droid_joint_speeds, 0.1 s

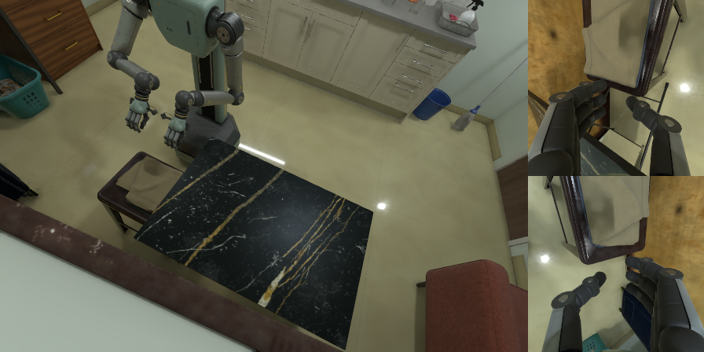R joints 36 18 -75 111 64 -100 11, 527 -27 711, 52 0 -85, 85 1 52, 28, tips 0 -24 145, 23 22 146, 0 22 146, -23 22 146. L joints -1 12 -18 125 15 -90 7, 523 187 711, 53 0 -85, -85 0 -53, 29, tips 0 24 145, 23 -22 146, 0 -22 146, -23 -22 146. Torso joints 583. Base. Camera 1064 766 1709, -51 -9 -85, -41 90 15

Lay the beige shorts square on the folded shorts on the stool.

[0.13, -0.04, 0.07, -0.04, -0.09, -0.23, 0.00, 0.78, 0.000, 0.000, 0.000, 0.000, 0.000, 0.000, 0.000, 0.000, 0.000, 0.000, 0.000, 0.000, 0.20, -0.11, 0.07, -0.06, -0.03, -0.31, -0.08, 0.77, 0.000, 0.000, 0.000, 0.000, 0.000, 0.000, 0.000, 0.000, 0.000, 0.000, 0.000, 0.000, 0.000, 0.000, 0.000, 0.00]
